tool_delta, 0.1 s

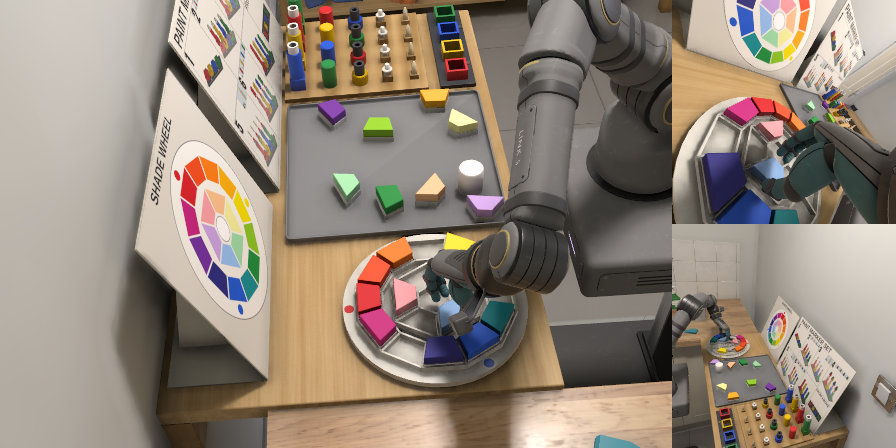R 76 818 595, 0 100 0, -53 0 85, 32, tips 13 17 105, 17 62 106, 4 62 105. Base. Camera 865, -6 74 67, 100 8 0

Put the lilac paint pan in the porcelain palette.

R491507472500500505501t500500500i500499500m500501500 B500500500
